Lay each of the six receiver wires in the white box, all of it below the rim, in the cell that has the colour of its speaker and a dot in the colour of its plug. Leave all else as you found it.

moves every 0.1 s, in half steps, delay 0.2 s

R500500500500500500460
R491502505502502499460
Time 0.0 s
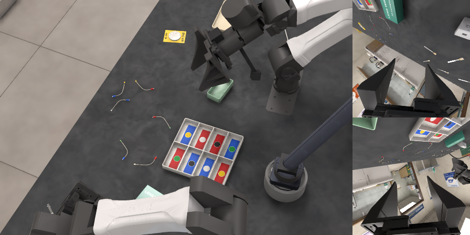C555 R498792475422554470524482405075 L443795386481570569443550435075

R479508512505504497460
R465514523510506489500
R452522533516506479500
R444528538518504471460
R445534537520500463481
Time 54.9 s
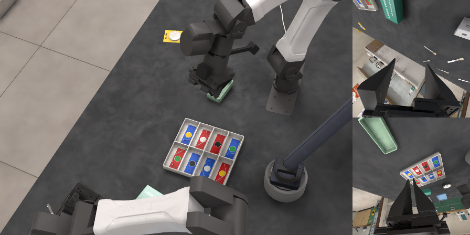C555 R510796472486594468575489435009 L443795386482570569443550435075

R473490549498498504500
R484494528499504503500
R493498511
R495496503
hold
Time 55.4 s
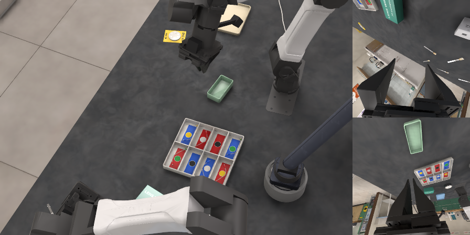C555 R504793484485593465580491441009 L443795386482570569443550435075

hold
R496498500498500501536
hold
hold
hold
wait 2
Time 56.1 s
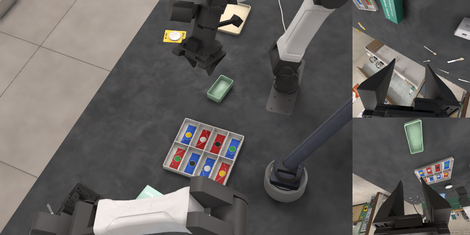C555 R504793485485592465580491440045 L443795386482570569443550435075

hold
hold
hold
hold
hold
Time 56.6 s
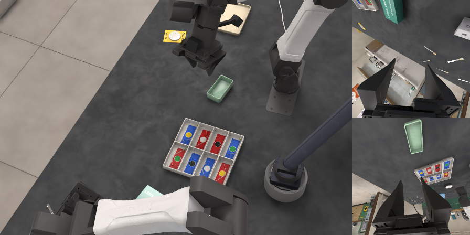C555 R504793485485592465580491440045 L443795386482570569443550435075

hold
hold
hold
hold
hold
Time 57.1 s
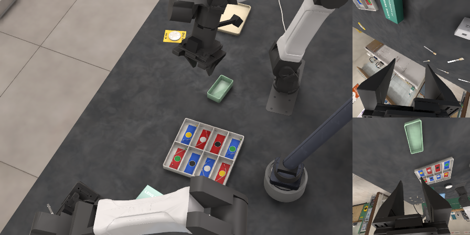C555 R504793485485592465580491440045 L443795386482570569443550435075

done
